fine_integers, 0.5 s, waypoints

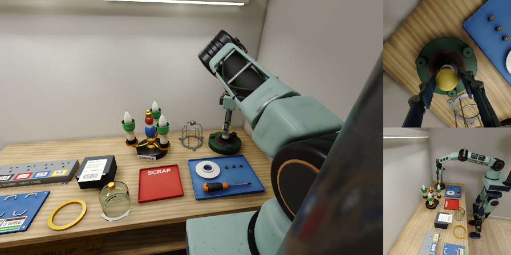R 674 -114 109, 0 0 -100, -90 44 0, 55. Base. Camera -87 187 580, 85 -13 -51, -14 -99 2
67376,-11397,10898,-16625,26602,20,5453,0,0,0

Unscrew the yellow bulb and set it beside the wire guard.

67380,-11406,10971,-1306,31337,-24,3958,1,6,2
